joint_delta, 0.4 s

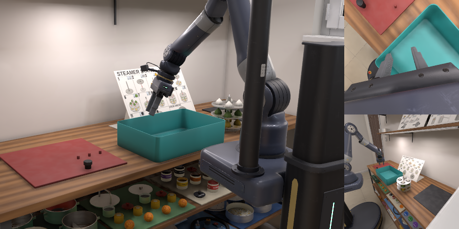R joints -17 30 100 30 41 -80, 459 200 171, 9 38 -92, 97 -24 0, 46. Torso joints 533. Base. Camera -854 835 543, 85 -47 -26, -48 -88 3

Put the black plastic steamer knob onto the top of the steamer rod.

R365570422396518597500
